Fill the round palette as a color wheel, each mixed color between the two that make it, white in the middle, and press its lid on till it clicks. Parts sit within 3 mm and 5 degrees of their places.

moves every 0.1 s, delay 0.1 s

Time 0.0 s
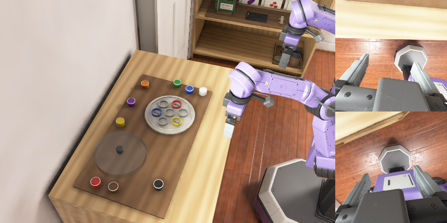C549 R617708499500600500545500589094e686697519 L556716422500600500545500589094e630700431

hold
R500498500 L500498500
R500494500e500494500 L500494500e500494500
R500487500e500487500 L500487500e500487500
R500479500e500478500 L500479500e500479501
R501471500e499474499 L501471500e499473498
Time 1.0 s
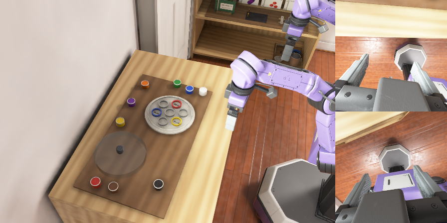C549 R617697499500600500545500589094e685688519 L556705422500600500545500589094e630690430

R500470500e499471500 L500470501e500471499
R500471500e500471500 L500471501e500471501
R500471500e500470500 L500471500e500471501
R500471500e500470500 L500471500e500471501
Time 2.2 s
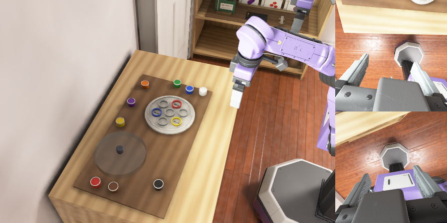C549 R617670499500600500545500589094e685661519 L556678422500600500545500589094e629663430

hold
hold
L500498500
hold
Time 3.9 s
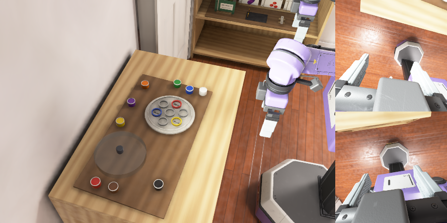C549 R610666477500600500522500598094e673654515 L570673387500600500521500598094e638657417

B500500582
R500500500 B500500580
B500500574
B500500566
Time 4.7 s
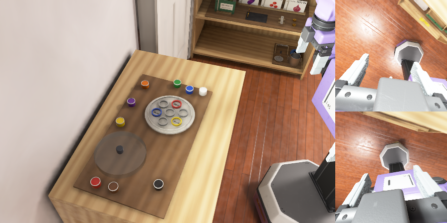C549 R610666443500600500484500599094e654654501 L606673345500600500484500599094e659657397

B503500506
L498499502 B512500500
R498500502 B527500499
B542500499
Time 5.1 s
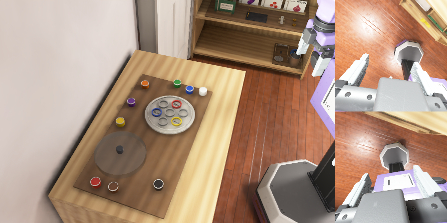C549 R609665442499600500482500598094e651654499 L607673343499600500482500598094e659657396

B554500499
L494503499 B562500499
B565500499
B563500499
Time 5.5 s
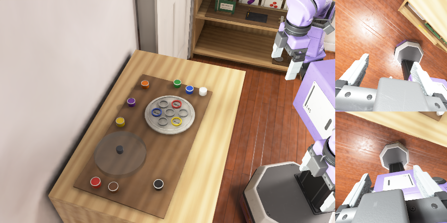C549 R585666438500600500482500598094e632654496 L583673339500600500482500598094e640657392

B557500499
B547500499
B534500499
B518500500
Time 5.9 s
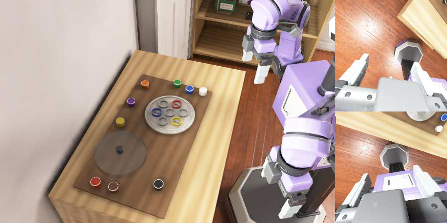C549 R563666434500600500482500598094e609654492 L561674336500600500482500598094e617657388

B506500498
B500500491
B499500481
B499500471
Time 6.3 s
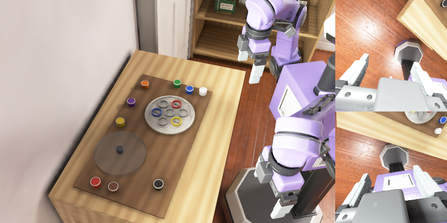C549 R562665435500600500484500599094e604654492 L558673336500600500484500599094e612657388

B500500462
L498500502 B500500453
R501500501 B500500445
B500500437
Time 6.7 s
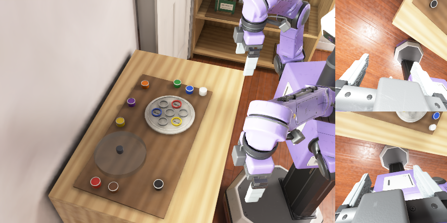C549 R560666445500600500495500600094e609654496 L545673348500600500495500600094e606657392

L500499501 B500500431
B500500425
R500500501 L499500501 B500500421
L500500501 B500500416
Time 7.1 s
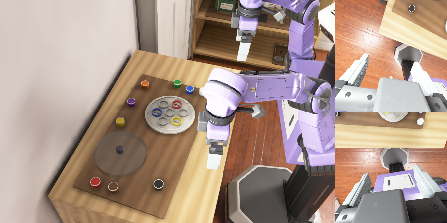C549 R560666462500600500514500599094e618654503 L527673370500600500514500599094e595657401

R501499501 B500500413
B500500412
B500500411
B500500412
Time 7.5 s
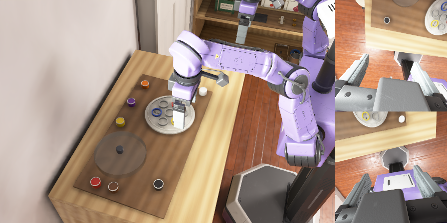C549 R566666484500600500538500593094e631654509 L511673402500600500538500593094e585657415

B500500413
B500500416
B500500419
B500500424
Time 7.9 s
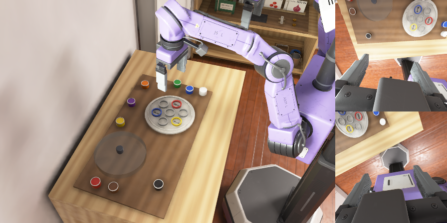C549 R576666503500600500559500581094e646654511 L503673437500600500559500581094e578657432

B500500431
B500500438
B500500445
B500500452
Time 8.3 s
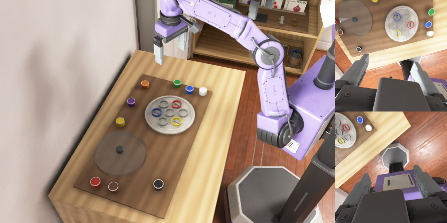C549 R588666516500600500573500568094e658654511 L503673465500600500573500568094e576657446

L500500499 B500500461
B500500471
R499500499 L500500498 B500500481
B500500490
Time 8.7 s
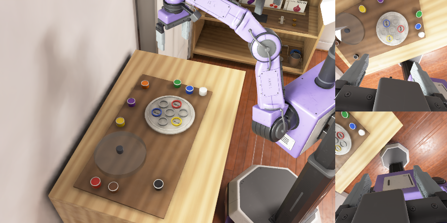C549 R595666522500600500580500560094e665654510 L506673480500600500580500561094e576657455

L499500497
hold
hold
hold
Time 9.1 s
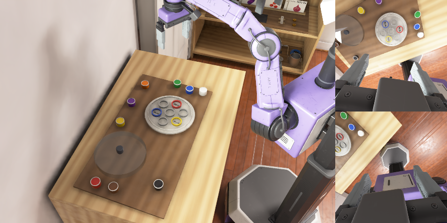C549 R595666522500600500580500560094e666654509 L506673480500600500580500560094e576657456

hold
L492507490501497501460
L483515479501495502460
L472525466502492503474
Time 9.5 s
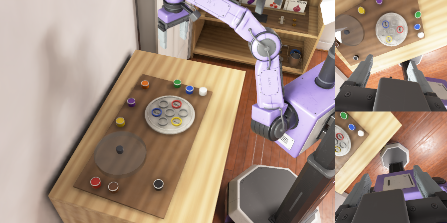C549 R595666522500600500580500560094e666654509 L505674479500600500580500561061e576657456

L464531457502491503500e493504506
L460534451502491503500e488505505
L458536448502491504500
L458537448502491504500
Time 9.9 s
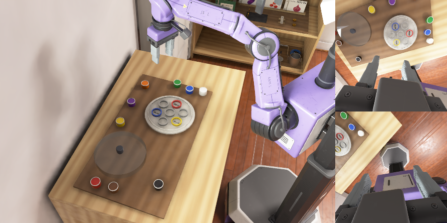C549 R595666522500600500580500560094e666654509 L494683467497600503574500567050e575658457

L458538448502491504500
L459539448502490504500e472508495
L459539448502490504500e469510494
L459540448501490504500e467511492
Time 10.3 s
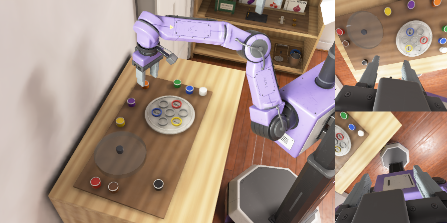C549 R595665522500600500580500560094e666654509 L482695451493600505567501574050e568659456

L459540449501491504500e464512489
L459541449501491504500e463513486
L459541449502491504500e461515483
L459542450502491504500
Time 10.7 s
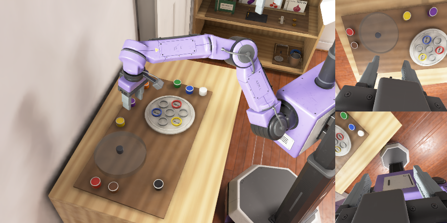C549 R595666522500600500580500560094e666654509 L469707436489599506559502580050e557663453

L459543450502490504500
L460545452502490504500
L461546452502490504500
L462547453502491504500e462528473
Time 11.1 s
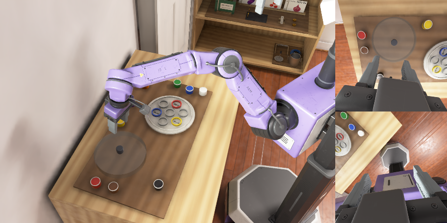C549 R595666522500600500580500560094e666654509 L457720421485599507551502586050e546668447

L462548454502491504500e463532471
L463551455502491504500e464535470
L464553458502490504500e467538469
L467557461502490504500e470539470
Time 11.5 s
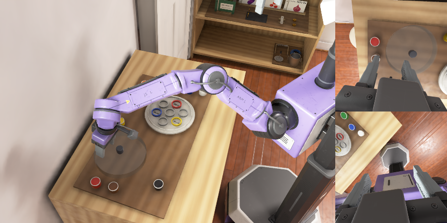C549 R595665522500600500580500560094e666654509 L446735407482598507543501590050e534677438

L471558465502490504500e474539473
L478555474503490504500e480533481
L485547482503491504500
L492532491502493503500
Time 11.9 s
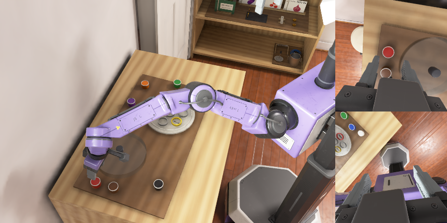C549 R595666522500600500580500560094e666654509 L437752397478597507533501594050e526689429

hold
hold
hold
hold
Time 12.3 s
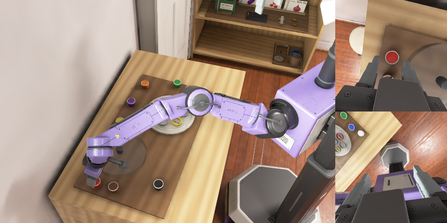C549 R595666522500600500580500560094e666654509 L436758395475597507529500596050e524692428

hold
hold
hold
L500499501
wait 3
L498506502
L496514504
L496523504
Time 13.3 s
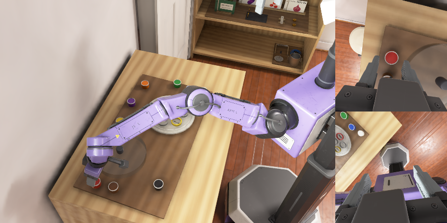C549 R595666522500600500580500560094e666654509 L435758396475597507529500596050e524692428

L497528503
L499527501
L500523500
L501515500
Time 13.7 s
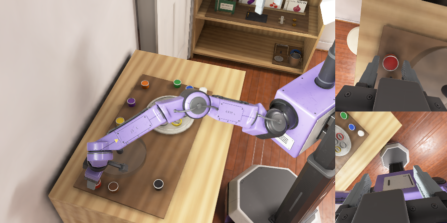C549 R595666522500600500580500560094e666654509 L434766397475597507529500596050e522696429

hold
hold
hold
hold
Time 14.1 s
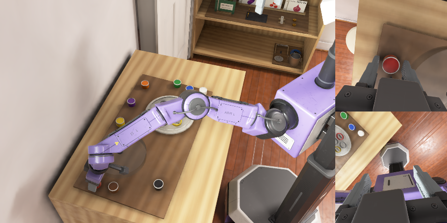C549 R595666522500600500580500560094e666654509 L434769397475597507529500596050e522697429

L500499500500500500481
hold
hold
L500500500
L500500500500500500495
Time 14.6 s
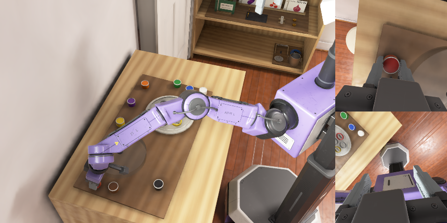C549 R595666522500600500580500560094e666654509 L434769397475597507529500596034e522697429

Le501497495
Le503493489
Le505489482
Le507488478
Le507488475
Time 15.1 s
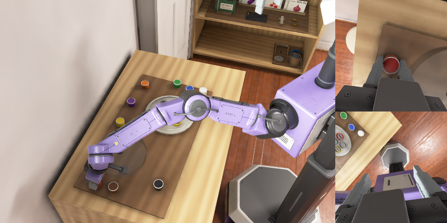C549 R595666522500600500580500560094e666654509 L434769397475597507529500596034e522696426

L500499500e507490475
L500490500e508489480
L500476500
L504462505
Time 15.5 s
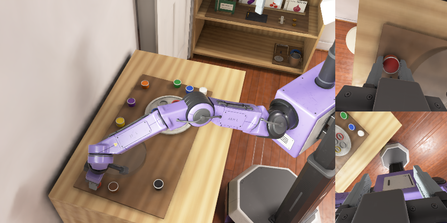C549 R595666522500600500580500560094e666654509 L434769397475597507529500596034e524692419

L509452512
L520456526
L530466539
L539480551
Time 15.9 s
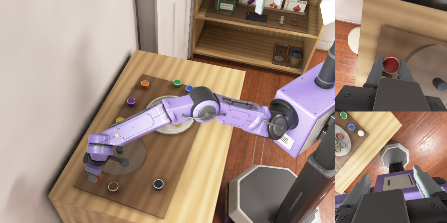C549 R595666522500600500580500560094e666654509 L436757399475597507529500596034e528685419

L545490557
L547496560e539462542
L548499561e540467541
L548500561e540473540
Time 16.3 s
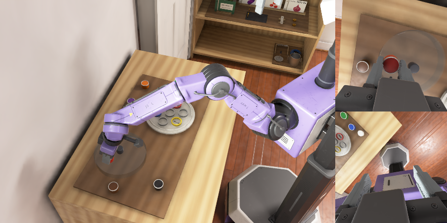C549 R595666522500600500580500560094e666654509 L448752415475596507528500596034e539671430

L548500562e541476538
L548500562e542480537
L548501562e542484536
L548501562e543487534
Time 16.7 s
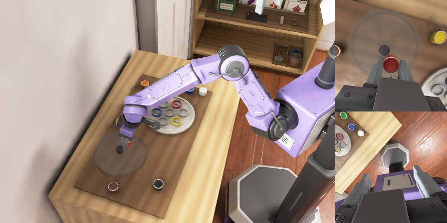C549 R595666522500600500580500560094e666654509 L463752434475596507528501596034e552663442

L548501562e544490533
L548501562e545493532
L548501562e545496531
L548501562e545498526
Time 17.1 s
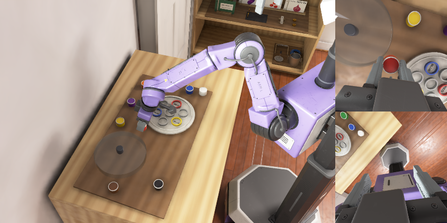C549 R595666522500600500580500560094e666654509 L477752452475596507528501596034e565659452

L548501562e544499522
L548501562e544502520
L548501562e543503518
L548504561e536502511
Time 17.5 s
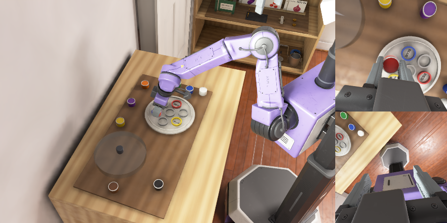C549 R595666522500600500580500560094e666654509 L491752470475596507528501596034e579658460

L547508561e528499503
L540515552e515498498
L531521541e503499498
L520520526e496500499
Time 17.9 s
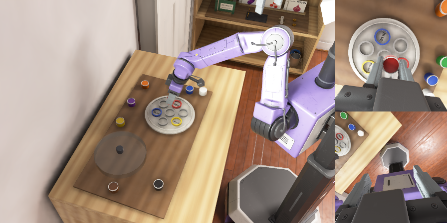C549 R595666522500600500580500560094e666654509 L506753488475597506528501596034e589659463

L511514515
hold
hold
hold
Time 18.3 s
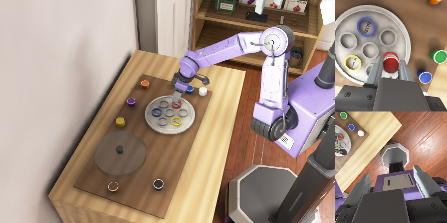C549 R595666522500600500580500560094e666654509 L510759495475597507529500596034e588659463

L500500500
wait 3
L500500499
hold
hold
L501509499e493499498
L501517498e487499497
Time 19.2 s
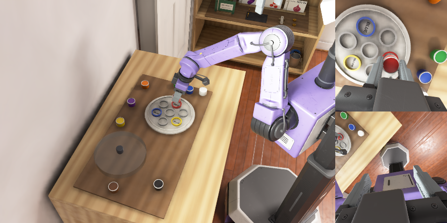C549 R595666522500600500580500560094e666654509 L510759495475597507529500596034e588659463

L501523498e484500499
L501522499
L500515500
L500508500
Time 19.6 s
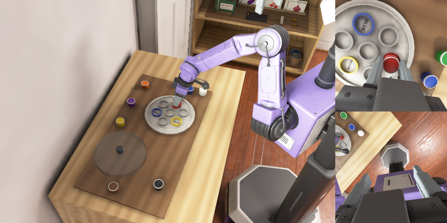C549 R595666522500600500580500560094e666654509 L511765494475597507529500596034e584659462

hold
hold
hold
L500500500500500500515
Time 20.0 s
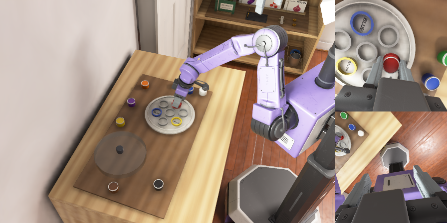C549 R595666522500600500580500560094e666654509 L511766494475597507529500596034e583659463

hold
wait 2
L501498500
L501488500
L498478502
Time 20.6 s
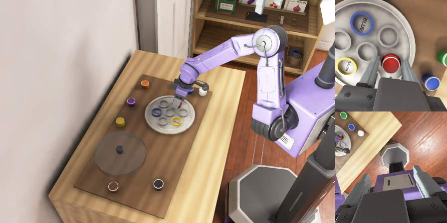C549 R595666522500600500580500560094e666654509 L511766494475597507529500596049e583659463

L487472511500500499500
L474473522499500498500
L460482534499500496500
L449491543499500496500
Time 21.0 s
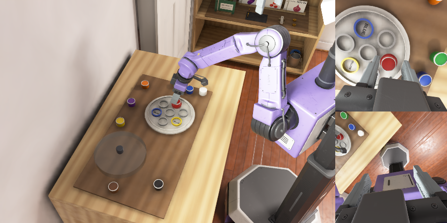C549 R595665522500600500580500560094e666654509 L508759497476597507529500596049e583659462

L443497548499500496500
L441500549499500496500
L441502550499500496500
L443506548499500496500
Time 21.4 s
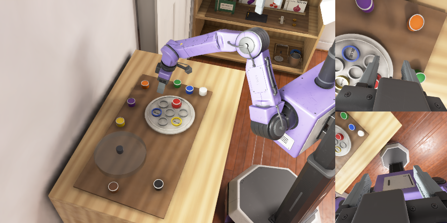C549 R595666522500600500580500560094e666654509 L492757510481598506529500596049e569667469

L452512541499500496500
L463517531499500497500
L477515519500500498500
hold
